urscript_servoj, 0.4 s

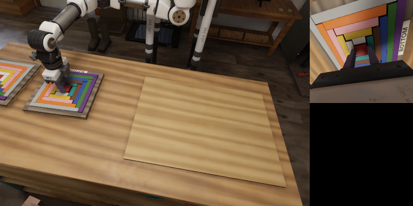R joints 85 99 -96 80 -80 86 80, 658 -424 40, 0 0 -100, -100 -6 0, 34. Torso joints 577. Base. Camera 1125 13 641, -61 -6 -79, -17 98 6
servoj([1.4867, 1.7293, -1.6676, 1.3934, -1.3938, 1.5070, 1.4037])
rq_move(176)
set_torso([0.577])
set_base([0.000, 0.000, 0.0000])

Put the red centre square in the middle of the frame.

servoj([1.4884, 1.7295, -1.6676, 1.3997, -1.3942, 1.5062, 1.4081])
rq_move(140)
